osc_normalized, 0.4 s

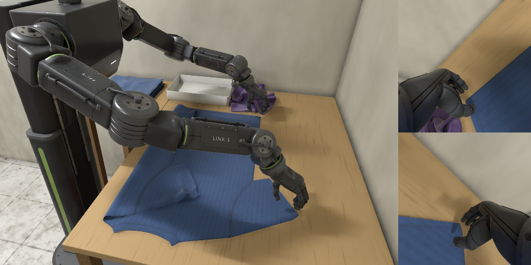R 712 -175 49, 0 0 -100, 100 -1 0, 34, tips 13 16 105, 18 63 105, 3 63 105, -10 64 103, -23 65 92. L 598 312 48, 0 0 -100, -100 1 0, 33, tips 12 -16 104, 18 -62 105, 3 -62 105, -10 -63 102, -23 -65 92. Base. Camera 611 -768 612, -19 82 -54, 97 23 0

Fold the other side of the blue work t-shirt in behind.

[-0.002, 0.000, -0.014, 0.000, 0.000, 0.000, 0.15, 0.000, 0.000, 0.000, 0.000, 0.000, 0.000, 0.000, 0.000, 0.000, 0.000, 0.000, 0.000, 0.000, 0.000, 0.000, -0.005, 0.000, -0.021, 0.000, 0.000, 0.000, 0.17, 0.000, 0.000, 0.000, 0.000, 0.000, 0.000, 0.000, 0.000, 0.000, 0.000, 0.000, 0.000, 0.000, 0.000, 0.000, 0.000, 0.000, 0.000]
